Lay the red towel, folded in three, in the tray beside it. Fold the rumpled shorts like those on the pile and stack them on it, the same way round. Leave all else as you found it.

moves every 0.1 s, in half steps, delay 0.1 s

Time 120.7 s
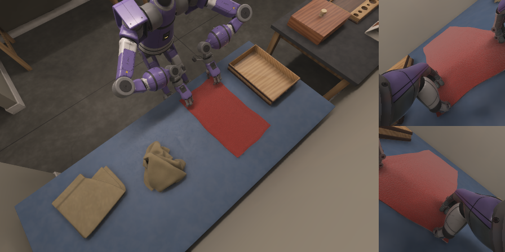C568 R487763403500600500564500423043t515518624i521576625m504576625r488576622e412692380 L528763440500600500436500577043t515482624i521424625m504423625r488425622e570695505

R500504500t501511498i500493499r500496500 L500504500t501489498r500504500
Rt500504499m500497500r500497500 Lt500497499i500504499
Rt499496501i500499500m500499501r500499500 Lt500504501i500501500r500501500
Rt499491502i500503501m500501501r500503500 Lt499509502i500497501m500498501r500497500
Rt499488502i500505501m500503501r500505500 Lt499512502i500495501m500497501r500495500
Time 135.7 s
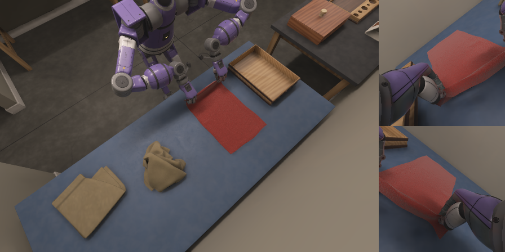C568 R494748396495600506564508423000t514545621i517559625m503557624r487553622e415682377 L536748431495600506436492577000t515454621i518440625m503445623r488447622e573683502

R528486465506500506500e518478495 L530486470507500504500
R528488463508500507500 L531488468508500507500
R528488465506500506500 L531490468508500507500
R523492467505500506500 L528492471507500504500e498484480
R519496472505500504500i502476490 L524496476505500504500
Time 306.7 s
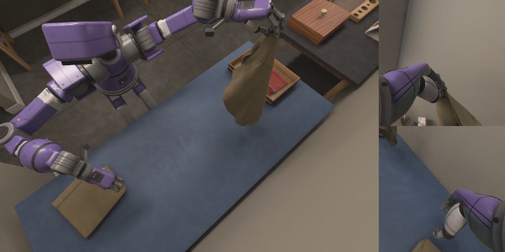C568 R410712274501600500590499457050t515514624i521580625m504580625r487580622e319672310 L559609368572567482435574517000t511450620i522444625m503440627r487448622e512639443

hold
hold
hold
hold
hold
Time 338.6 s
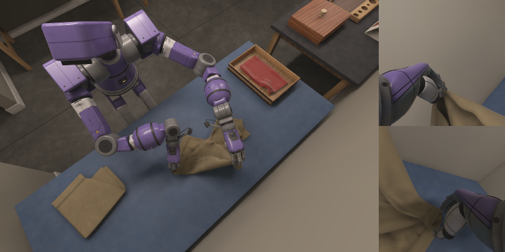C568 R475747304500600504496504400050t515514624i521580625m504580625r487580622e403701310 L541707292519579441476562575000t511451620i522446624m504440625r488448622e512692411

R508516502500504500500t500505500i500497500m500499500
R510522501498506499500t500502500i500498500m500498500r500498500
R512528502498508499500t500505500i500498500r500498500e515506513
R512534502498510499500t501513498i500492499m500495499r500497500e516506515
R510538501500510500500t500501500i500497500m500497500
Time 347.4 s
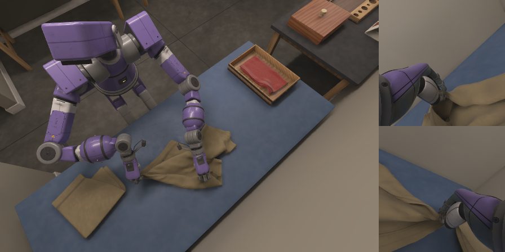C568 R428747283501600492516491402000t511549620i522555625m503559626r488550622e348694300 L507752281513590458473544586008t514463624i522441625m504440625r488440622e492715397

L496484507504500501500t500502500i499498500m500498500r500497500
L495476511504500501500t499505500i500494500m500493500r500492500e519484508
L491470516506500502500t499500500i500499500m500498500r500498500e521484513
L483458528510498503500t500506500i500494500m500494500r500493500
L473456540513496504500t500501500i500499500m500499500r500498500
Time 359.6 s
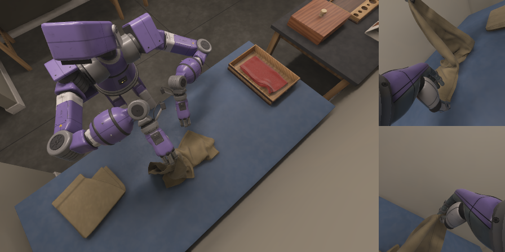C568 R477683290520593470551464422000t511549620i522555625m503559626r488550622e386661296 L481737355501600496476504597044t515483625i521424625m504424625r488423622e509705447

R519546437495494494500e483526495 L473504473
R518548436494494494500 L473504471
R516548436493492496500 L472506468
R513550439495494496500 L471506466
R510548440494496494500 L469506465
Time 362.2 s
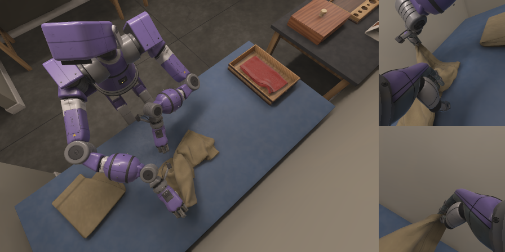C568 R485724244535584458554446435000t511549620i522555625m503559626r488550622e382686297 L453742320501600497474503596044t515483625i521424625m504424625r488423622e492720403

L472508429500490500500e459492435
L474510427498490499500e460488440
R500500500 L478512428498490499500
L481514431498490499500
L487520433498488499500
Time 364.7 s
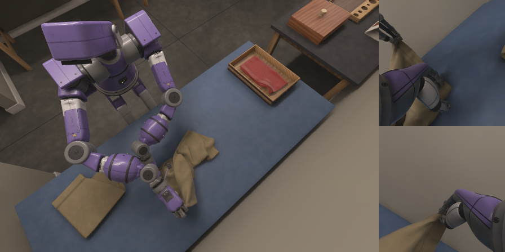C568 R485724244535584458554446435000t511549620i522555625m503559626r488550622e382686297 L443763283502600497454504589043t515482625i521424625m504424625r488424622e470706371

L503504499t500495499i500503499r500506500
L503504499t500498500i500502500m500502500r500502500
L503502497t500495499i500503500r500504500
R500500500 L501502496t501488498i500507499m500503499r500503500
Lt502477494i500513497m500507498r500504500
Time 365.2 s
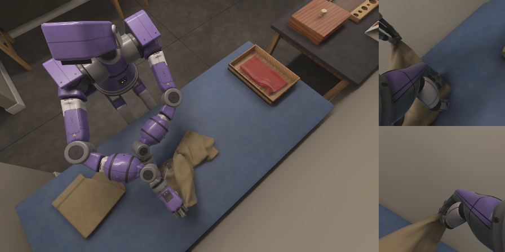C568 R485724244535584458554446436000t511549620i522555625m503559626r488550622e382686297 L444763282502600497454504589035t515477624i521428625m504427625r488429622e470706371

L501502498t503468488i500519495m500510497r500503500
L503502497t503474489i500517495m500510498r500504500
Lt501488496i500509498m500507499r500505500
L501500496t501497500i499507499m500503501r500505500
L501500496t500502502i499505499r500505500
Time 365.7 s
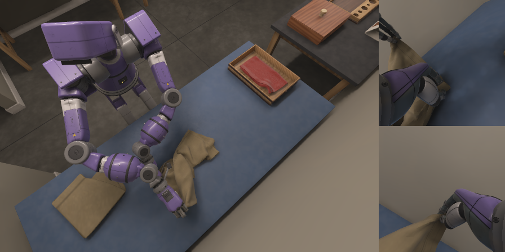C568 R485724244535584458554445436000t511549620i522555625m503559626r488550622e382686297 L444764281502600497454504589000t516453618i521439624m504438623r488436622e469705371

L503500497t500504503i499504500m500501501r500505500
L503502497t500505503i500503500
L503502497t500505502i500501500m500499501r500501500
L501500496t499507502i500498501r500498500
L501500496t499509502i500496501m500498501r500497500
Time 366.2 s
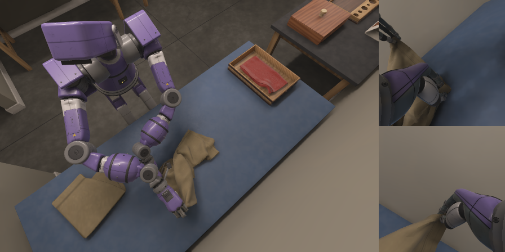C568 R485724244535584458554446435000t511549620i522555625m503559626r488550622e382686297 L445764281502600497454504589005t516460622i521442624m504439624r488440622e469705370

L501502496t499506502i500498501m500500501r500499500
L503502497t500498500m500499500r500504500
L503502497t501488497i500504499m500501500
L501502496t503478492i500510497m500504499
L501502496t504472486i499515493m500508497
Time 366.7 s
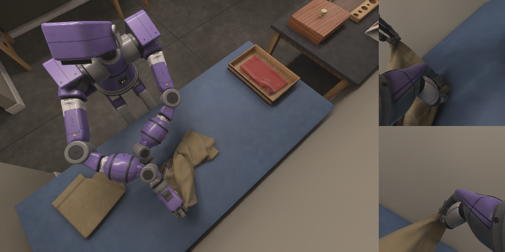C568 R485724244535584458554446435000t511549620i522555625m503559626r488550622e382686297 L445763280502600497454504589002t516458622i521443624m504441624r488442622e468705370

L501500496t504473486i499516493m501508497r500501500
L503500497t504473486i499517493r500501500
L503502497t504473485i500518492m501507497r500502500
L503502497t505472485i501520492m500509497
Lt505473485i501519492r500502500
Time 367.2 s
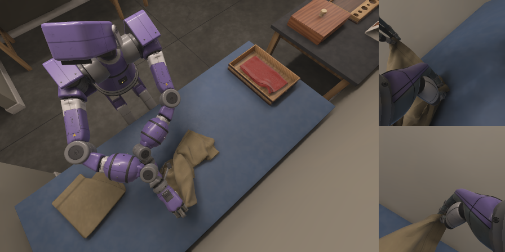C568 R485724244535584458554445436000t511549620i522555625m503559626r488550622e382686297 L446763279502600497454504589000t516456621i522443624m504443624r488444622e468705369

Lt504474486
Lt504475486i494517493m501508497r500502500
Lt506474485i498520491
Lt506473485m501509496
Lr500501500
hold
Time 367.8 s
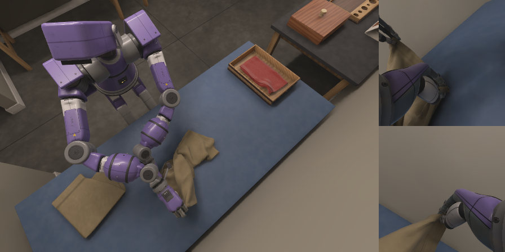C568 R485724244535584458554446436000t511549620i522555625m503559626r488550622e382686297 L446763279502600497454504589000t514454621i524444625m504443624r488447622e468705369

Lt506472484i496520491m501510496
hold
Lr500501500
Lt507472484i499521490
hold
Li499522490
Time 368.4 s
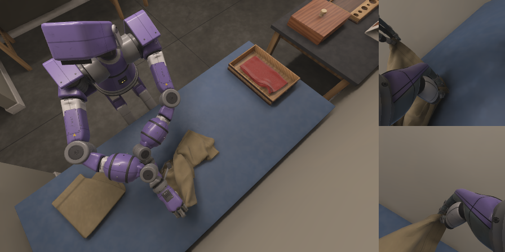C568 R485724244535584458554445436000t511549620i522555625m503559626r488550622e382686297 L445763279502600497454504589000t513454621i522444625m504443625r488448622e468704369

Li497521490m500511495
hold
Li498522490
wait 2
R499498497 L505494506500504500500t506471483r500501500
R497494497 L510484514500508500500
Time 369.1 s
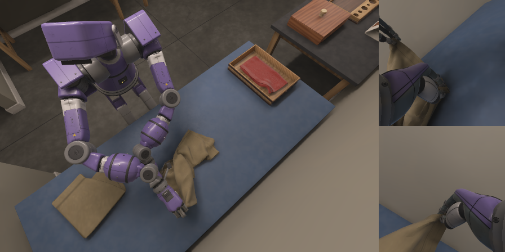C568 R485724244535584458554446436000t511549620i522555625m503559626r488550622e382686297 L445763279502600497454504589000t513454621i523444625m503444625r488448622e469704370

R497490497 L519472520500510500500
R495488496 L524466524500510500500
R494486494500502500500 L529464528500510500500m502511495
R492484493500504500500 L533468529498512499500e558484530
R491480495500504500500 L541468531496514499500t506471483
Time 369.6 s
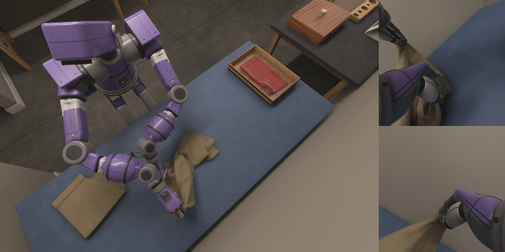C568 R484722243535584458553446435000t511549620i522555625m503559626r488550622e381685297 L451756284502600496462504592000t514454621i523445625m504443625r488449622e479703375

R491478495 L547468538496514499500
R491474495500504500500e493480496 L552466541496514499500
R490472497 L555464540496514499500
R494470498500504500500 L553462537496514499500
R494472498500504500500 L553460539496514499500
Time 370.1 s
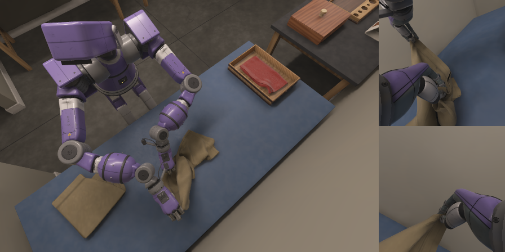C568 R481715241533584457551446433000t511549620i522555625m503559626r488550622e379681296 L466746295503600491475510596000t514454621i524444625m505443625r488449622e499698390

R497470501498504499500 L554456535494512500500e548472555
R497466503498506499500 L556452534492510500500e546468556
R498464506498506499500 L558450530492510500500
R498460506496506499500 L561444527490508499500
R498458508497506497500 L563440526490508499500
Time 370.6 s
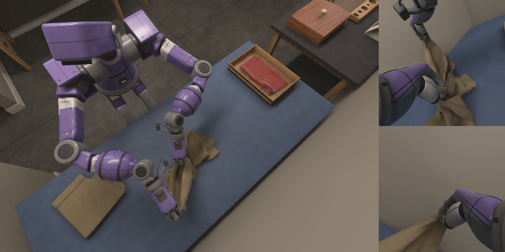C568 R480706242531583454547444432000t511549620i522555625m503559626r488550622e379677295 L481733303502599483486517598000t514454621i524444625m505443625r488449622e510690405

R498458508499506497500e501478498 L564438524490510499500
R498456508498506499500 L564438522490510499500
R498456508498508499500 L563438519490508499500
R500456508498508499500 L560438516490508499500
R500456508496506499500 L557436513488508498500e512466535
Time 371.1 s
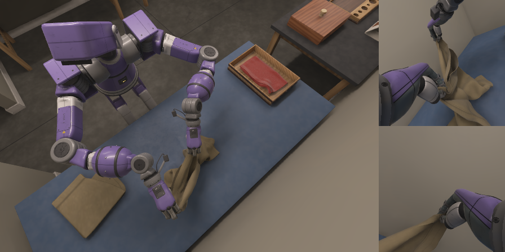C568 R480694244530582450542442430000t511549620i522555625m503559626r488550622e380672295 L498716309501596473494527596000t514454621i524444625m505443625r488449622e516682418

R500454506497506497500 L557436513488508498500
R500456508497506497500 L553438512488504498500
R501456509496506499500e508476502 L551438512487502500500
R503456509496504499500 L551436510487504500500
R503456511496504499500 L554436508487504500500
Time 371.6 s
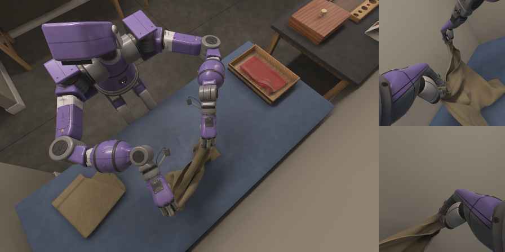C568 R480682246528579446537439430000t511549620i522555625m503559626r488550622e382667295 L513698311500592462499538592000t514454621i524444625m505443625r488449622e518675425

R503456511494506498500 L550438507487502500500
R503454509494506498500 L549436505485502500500
R505452512497506497500 L549434505485502500500
R505452512497506497500 L546436502488502498500
R503454509494506498500e513474506 L542436500488502498500m500512494
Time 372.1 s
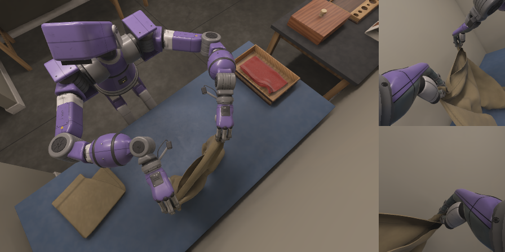C568 R481669249527577442532436430000t511549620i522555625m503559626r488550622e386662296 L526680312499587450501550587000t514454621i524444625m505443625r488449622e519673426

R502452507494506498500e515474507 L539436497487504500500
R502454507496506499500e510476507 L535436494487502500500
R501452504496504499500 L532434491487500500500
R501450504494504498500 L530432490488500498500
R499450504494504498500 L531430489488500498500
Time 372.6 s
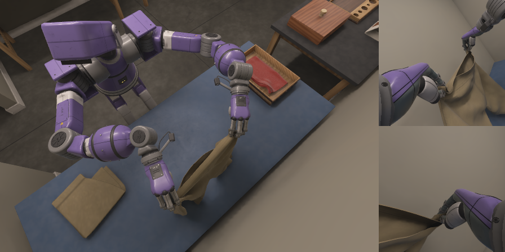C568 R482656251526574438528432432000t511549620i522555625m503559626r488550622e389656298 L536663309497580441503559580000t514453621i524444625m504443626r488449622e518669419

R499446504494504498500 L531428487487498500500
R499448504495504496500 L527432487489498501500e491466468
R499450504493504496500 L524434489490498499500e490462470
R497456501492504498500e506478508 L521442492488498498500
R498464499494504498500e504480508 L519454493488498498500
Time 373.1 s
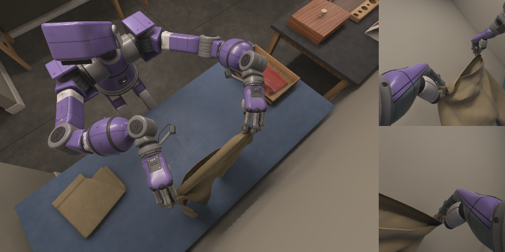C568 R483644253525570433524429434000t511549620i522555625m503559626r488550622e392651300 L542646306497574433503567574000t514453621i524444625m504443626r488449622e516662412

R498474499496502499500e503486505 L514466496492498500500
R497480497496502499500 L509474497496498501500
R497490497 L506486500
R497496497498500499500 L504494501498498499500
hold
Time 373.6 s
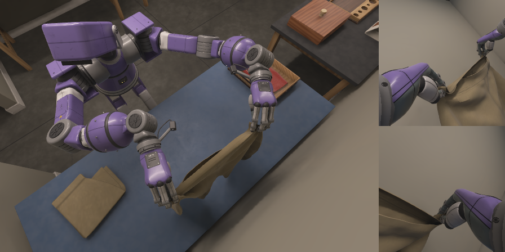C568 R483637253525567431522426436000t511549620i522555625m503559626r488550622e393648301 L545637304496570428503572570000t514453621i524444625m504443626r488449622e514658407

hold
hold
hold
hold
hold
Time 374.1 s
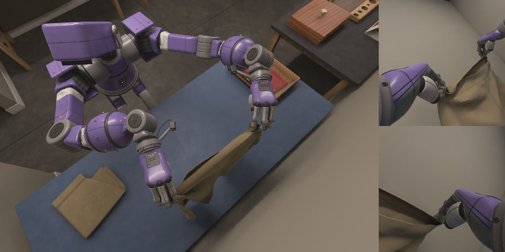C568 R483637253525567430522426437000t511549620i522555625m503559626r488550622e393648301 L545637304497569428503572569000t514453621i524444625m504443626r488449622e514658407

hold
hold
hold
hold
hold
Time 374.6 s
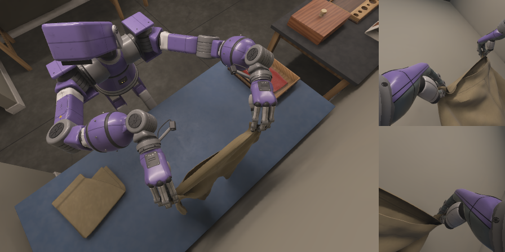C568 R483637253525567430522426437000t511549620i522555625m503559626r488550622e393648301 L545637304497569428503572569000t514453621i524444625m504443626r488449622e514658407

hold
hold
hold
hold
hold
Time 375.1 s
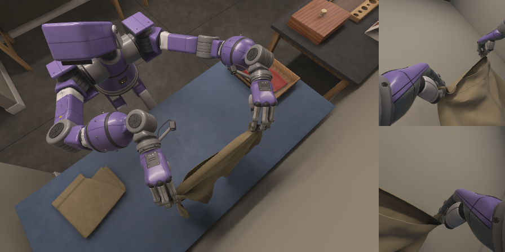C568 R483637253525567430522426437000t511549620i522555625m503559626r488550622e393648301 L545637304497569428503572569000t514453621i524444625m504443626r488449622e514658407

hold
hold
hold
hold
hold
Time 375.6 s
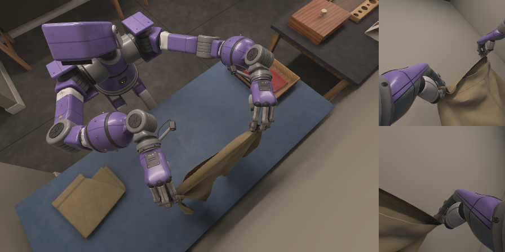C568 R483637253525567430522426437000t511549620i522555625m503559626r488550622e393648301 L545637304497569428503572569000t514453621i524444625m504443626r488449622e514658407

hold
hold
hold
hold
hold
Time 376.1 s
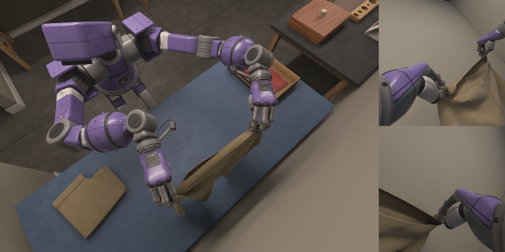C568 R483637253525567430522426437000t511549620i522555625m503559626r488550622e393648301 L545637304497569428503572569000t514453621i524444625m504443626r488449622e514658407

hold
hold
hold
hold
hold
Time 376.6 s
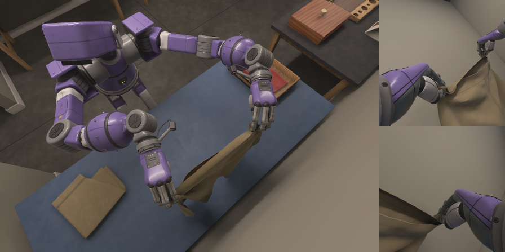C568 R483637253525567430522426437000t511549620i522555625m503559626r488550622e393648301 L545637304497569428503572569000t514453621i524444625m504443626r488449622e514658407

hold
hold
hold
hold
hold
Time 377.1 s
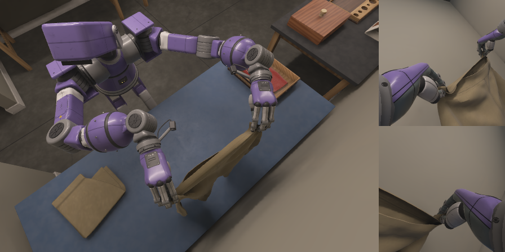C568 R483637253525567430522426437000t511549620i522555625m503559626r488550622e393648301 L545637304497569428503572569000t514453621i524444625m504443626r488449622e514658407

hold
hold
hold
hold
hold
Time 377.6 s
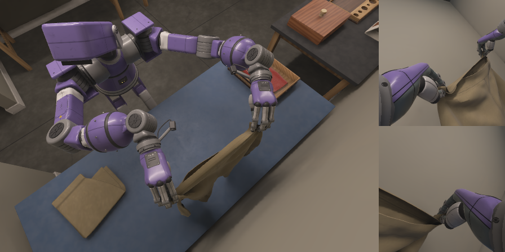C568 R483637253525567430522426437000t511549620i522555625m503559626r488550622e393648301 L545637304497569428503572569000t514453621i524444626m504443626r488449622e514658407

hold
hold
hold
hold
hold
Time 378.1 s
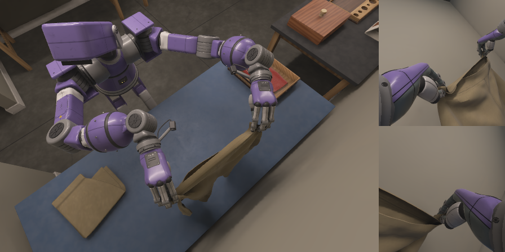C568 R483637253525567430522426437000t511549620i522555625m503559626r488550622e393648301 L545637304497569428503572569000t514453621i524444626m504443626r488449622e514658407

hold
hold
hold
hold
hold
hold
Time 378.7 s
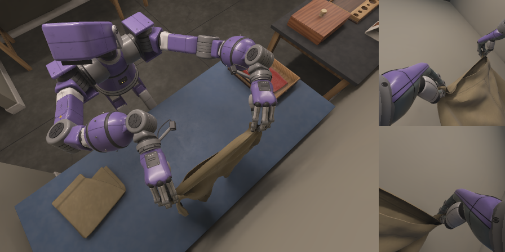C568 R483637253525567430522426437000t511549620i522555625m503559626r488550622e393648301 L545637304497569428503572569000t514453621i524444626m504443626r488449622e514658407

hold
hold
hold
hold
R501508496 L501506498
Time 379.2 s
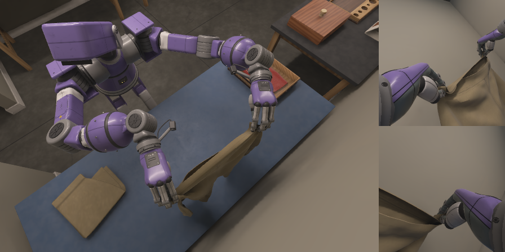C568 R483637253525567430522426437000t511549620i522555625m503559626r488550622e393648301 L545637304497569428503572569000t514453621i524444626m504443626r488449622e514658407

R503516497504500501500 L501514496
R505524497505500504500 L500524494
R505528497 L498530493
R501532504504500501500 L496532501503500499500
R493532510504500501500 L491534510504500499500
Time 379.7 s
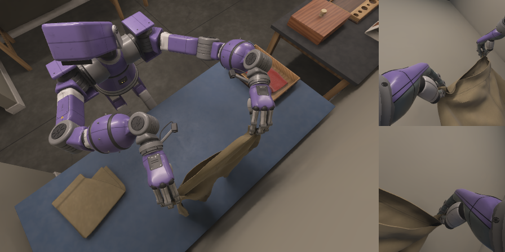C568 R484642252524569432523428435000t511549620i522555625m503559626r488550622e393650301 L545642302497569428503572569000t514453621i524444626m504443626r488449622e515662409

R485534516504500501500 L485534516504500499500
R481538521506500502500e482510490 L481536521506500500500
R480540523508500502500 L478538525506502500500
R478540525508500502500 L477540526508502500500
R475542528509500505500 L475544528510502501500
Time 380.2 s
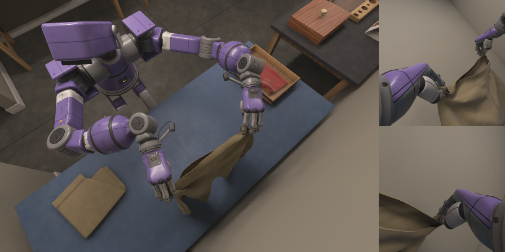C568 R480651257523573435524431432000t511549620i522555625m503559626r488550622e389653299 L541651307498573431503569572000t514453621i524444626m504443626r488449622e517667416

R472542531509502505500 L471542533510502501500
R470544535510500503500 L470544537510502501500e505510552
R468542536510500503500 L470542535509502499500e503506551
R468544534509500505500 L468542534509502499500
R470546535509500505500e481512494 L468546536510502501500
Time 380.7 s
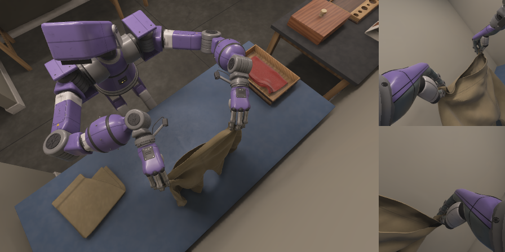C568 R472663266521578441526437426000t511549620i522555625m503559626r488550622e383658296 L533663316497578438504562578000t514453621i524444626m504443626r488449622e519671429

R468546536510502503500e481512494 L468546536510502501500
R467548538511502504500e481518494 L467548538511502499500
R465550537511500505500e484516497 L467550540511502499500
R467546538509500505500 L467548538511502499500
R465554539511500505500 L465554539512502502500
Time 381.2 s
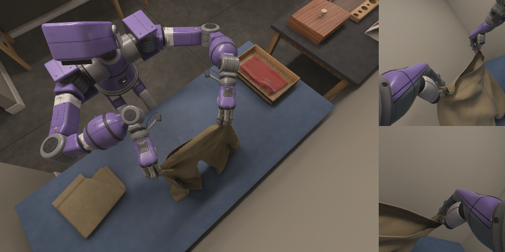C568 R463678278518584449528446421000t511549620i522555625m503559626r488550622e377664295 L524678328497584446506554584000t514453621i524444626m504443626r488449622e518674445

R468548536511500504500 L468546536510502501500
R471540533511500504500 L471540533511502499500
R475536528509500505500 L474536530511500499500
R478532525507500504500 L477532526510500501500
R480528523506500502500 L480528523506502500500
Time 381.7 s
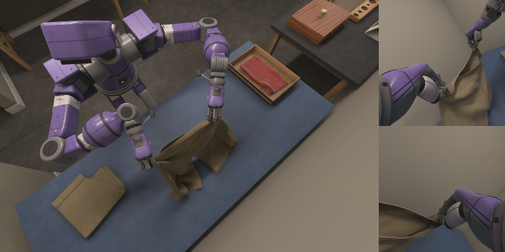C568 R455690287516589457530454416000t511549620i522555625m503559626r488550622e373669294 L515690338497589454506546589000t514453621i524444625m504443626r488449622e516674454

R485520516506502502500e496502499 L486520517504502499500
R490514512505500504500 L490514512504500499500
L494506506
R497500501
L500500500502500501500
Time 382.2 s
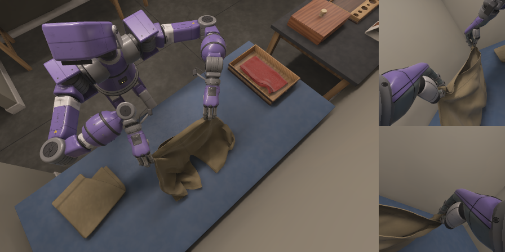C568 R452694291514591460531458415000t511549620i522555625m503559626r488550622e372670294 L513694341497590457507543590000t514453621i524444625m504443626r488449622e515675456

hold
hold
hold
hold
hold
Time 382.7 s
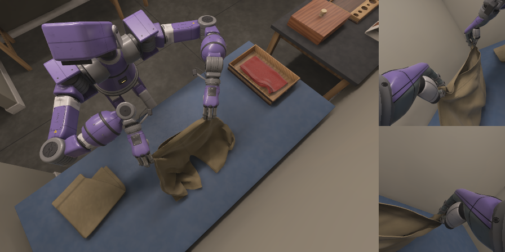C568 R452694291514591460531458415000t511549620i522555625m503559626r488550622e372670294 L513694341497591458507542590000t514453621i524444625m504443626r488449622e516675456

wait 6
R500500500
hold
R503500497 L503500497 B498500500
R506500494 L506500494 B496500500
R506500494 L506498494 B494500500
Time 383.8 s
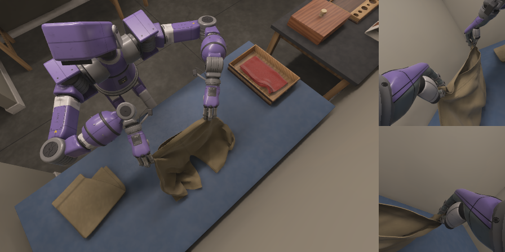C568 R452694291514591460531458415000t511549620i522555625m503559626r488550622e372670294 L513695341497591458507542590000t514453621i524444625m504443626r488449622e515675456

R507498492 L507498492 B493500500
R510498488 L510498488 B492500500
R513500485 L513500485 B491500500
R513500485 L513498485 B490500500
R514500483 L515498484 B488500500
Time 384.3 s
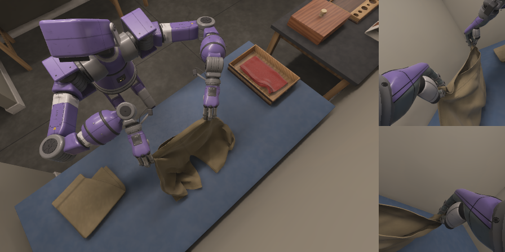C568 R452694291514591460531458415000t511549620i522555625m503559626r488550622e370670298 L513694341496591458507542590000t514453621i524444625m504443626r488449622e513676455

R514498481 L516498482e505498478 B487500500
R517498480 L517500480e505498478 B486500500
R519500479 L519500479e505498478 B486500500
R520502477 L521502479 B485500500
R520498477 L522498477 B484500500
